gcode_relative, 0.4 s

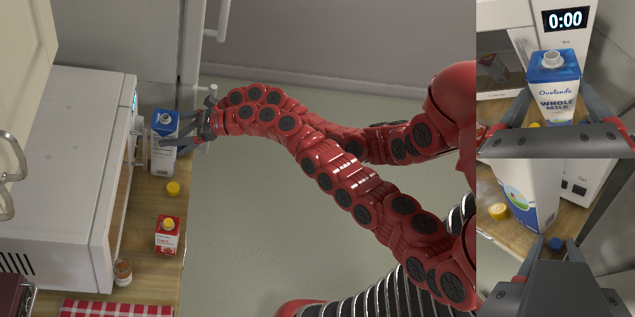R 704 -367 15, 71 41 -58, 50 -87 0, 41. L 735 -298 174, 91 -1 -40, -1 -100 1, 74. Camera 645 564 1280, -8 -58 -81, -99 -5 14

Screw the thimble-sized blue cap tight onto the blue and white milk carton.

T1 G91 G1 X0.3 Y0.1 Z0.2 A0.1 B0.0 C0.0 S29.2
T2 G91 G1 X0.7 Y-0.7 Z-1.0 A0.1 B0.1 C-0.1 S62.0
